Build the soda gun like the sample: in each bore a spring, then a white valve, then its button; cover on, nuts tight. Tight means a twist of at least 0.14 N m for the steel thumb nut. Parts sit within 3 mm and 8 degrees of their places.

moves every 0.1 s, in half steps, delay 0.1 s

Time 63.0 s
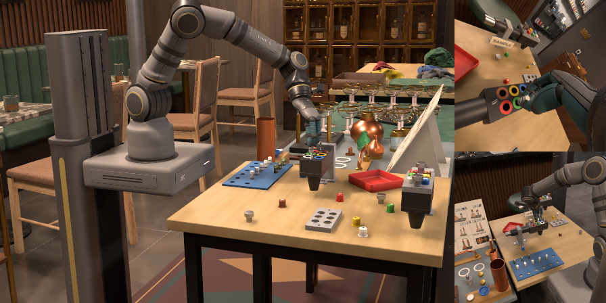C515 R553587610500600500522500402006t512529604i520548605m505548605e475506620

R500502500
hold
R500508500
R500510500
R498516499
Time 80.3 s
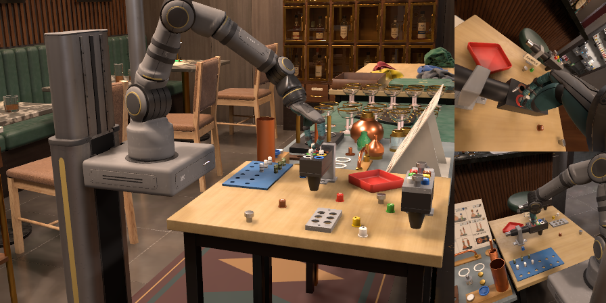C515 R555591616500600500568500426006t513531605i520550605m505550605e470503621

Rt500499500i500502500m500502500
Rt500498500i500503500m500502500
Rt500497500i500503500m500503500
Rt500495500i500504500m500504500
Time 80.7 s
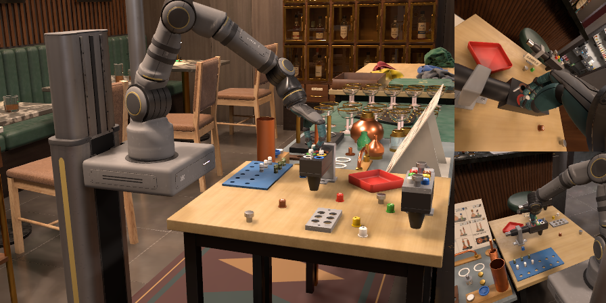C515 R555591616500600500568500426010t513529605i520552605m505552606e470503621

Ri500502500m500502500
Ri500500501
hold
Ri500499500
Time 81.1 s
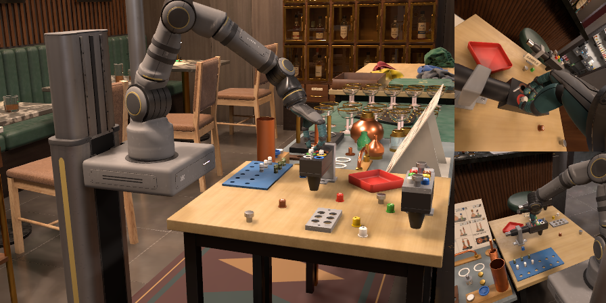C515 R555591616500600500568500426017t513525605i520554606m505554606e470503621

hold
hold
R495484504
R485472514
R460474544
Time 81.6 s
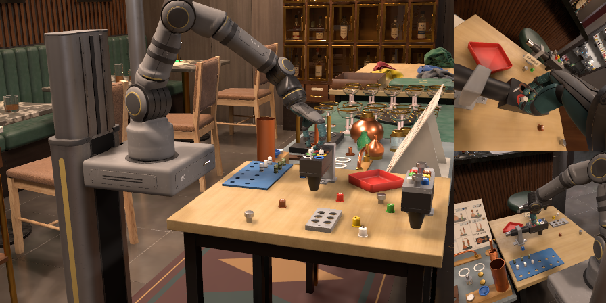C515 R555589617500600500568500426016t513525605i520554605m505554606e468502622

R436492574t500498500i500502500m500502500
R414514603
R404530616
R400544620
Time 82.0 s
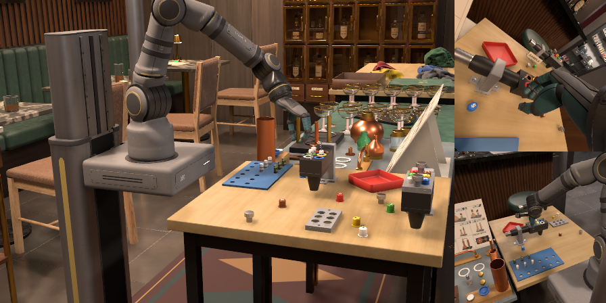C515 R543590631501600500568499426020t513523605i520555605m505556606e461498631

R402556616
R409568604e522504506
R422576589
R445574563
